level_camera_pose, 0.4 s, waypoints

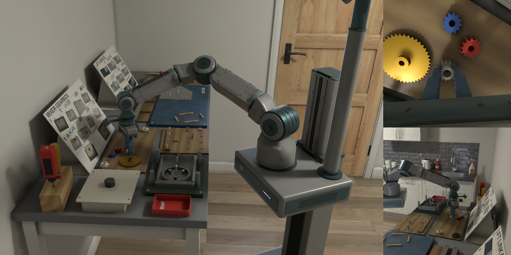R -266 807 1453, 0 100 0, -48 0 88, 20. Base. Camera 842, 0 44 90, 100 -1 0
R434702613500600500452500588020 B500500500

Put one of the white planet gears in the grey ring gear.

R435698612500600500452500588000
